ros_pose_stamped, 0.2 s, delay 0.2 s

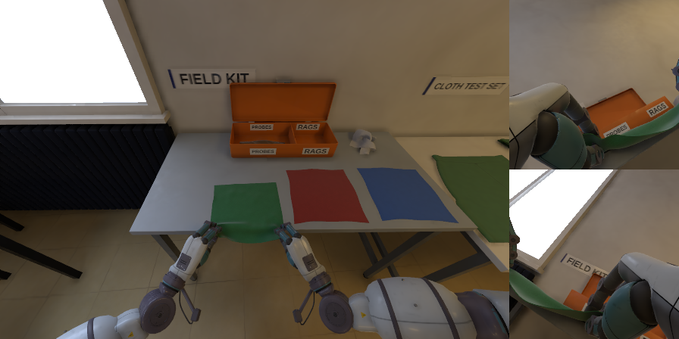R 492 -91 832, 79 37 -49, 44 21 87, 0, tips 21 52 152, 31 67 153, 6 64 154. L 494 136 832, 79 -38 -48, -44 19 -88, 0, tips 24 -53 151, 29 -70 153, 6 -67 153. Base. Head 0 45. Camera 196 0 1448, 71 0 -71, 0 -100 0
right_pose: {position: {x: 0.4923, y: -0.0906, z: 0.8317}, orientation: {x: 0.460, y: 0.729, z: 0.427, w: 0.271}}
right_gripper: {position: 0.0000}
right_thumb: {thumb_x: 0.0214, thumb_y: 0.0518, thumb_z: 0.1520}
right_index: {index_x: 0.0309, index_y: 0.0669, index_z: 0.1534}
right_middle: {middle_x: 0.0056, middle_y: 0.0635, middle_z: 0.1537}
left_pose: {position: {x: 0.4943, y: 0.1364, z: 0.8322}, orientation: {x: -0.464, y: 0.723, z: -0.434, w: 0.270}}
left_gripper: {position: 0.0000}
left_thumb: {thumb_x: 0.0236, thumb_y: -0.0532, thumb_z: 0.1513}
left_index: {index_x: 0.0295, index_y: -0.0702, index_z: 0.1535}
left_middle: {middle_x: 0.0057, middle_y: -0.0673, middle_z: 0.1530}
base: {forward: 0.0000, left: 0.0000, turn_left: 0.000}
head: {pan: 0.001, tilt: 0.786}

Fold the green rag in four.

right_pose: {position: {x: 0.4955, y: -0.0907, z: 0.8427}, orientation: {x: 0.485, y: 0.746, z: 0.396, w: 0.229}}
right_thumb: {thumb_x: 0.0238, thumb_y: 0.0714, thumb_z: 0.1440}
right_index: {index_x: 0.0297, index_y: 0.0552, index_z: 0.1486}
right_middle: {middle_x: 0.0059, middle_y: 0.0565, middle_z: 0.1504}
left_pose: {position: {x: 0.4983, y: 0.1380, z: 0.8447}, orientation: {x: -0.487, y: 0.740, z: -0.403, w: 0.230}}
left_thumb: {thumb_x: 0.0241, thumb_y: -0.0685, thumb_z: 0.1449}
left_index: {index_x: 0.0291, index_y: -0.0581, index_z: 0.1486}
left_middle: {middle_x: 0.0061, middle_y: -0.0624, middle_z: 0.1507}
base: {forward: -0.0001, left: 0.0000, turn_left: 0.000}
